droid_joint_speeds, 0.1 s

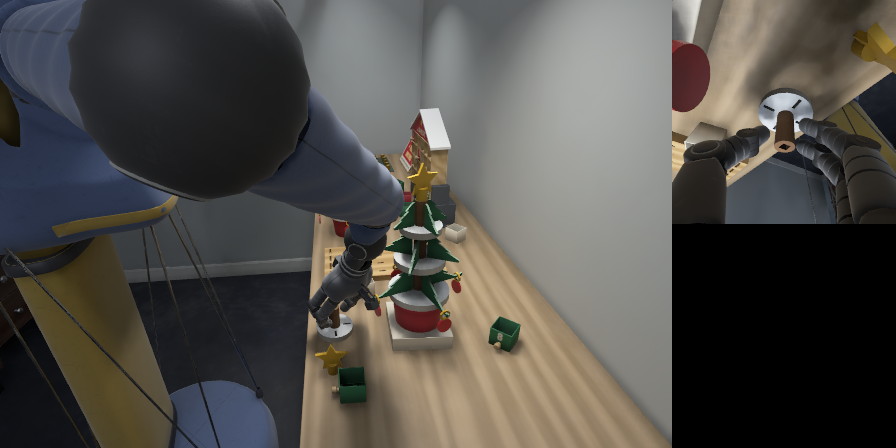R joints 90 66 -124 122 -47 6 -61, 483 -284 59, -17 43 -89, -93 -37 0, 36, tips 0 -30 177, 15 28 178, -15 28 178. Torso joints 797. Base. Camera 356 -969 611, 18 88 -43, 97 -23 -6

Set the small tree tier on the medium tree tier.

[0.00, 0.00, 0.00, 0.00, 0.00, 0.00, 0.00, 0.83, 0.000, 0.009, 0.000, 0.000, 0.000, 0.000, 0.000, 0.000, 0.000, 0.000, 0.000, 0.000, 0.00]
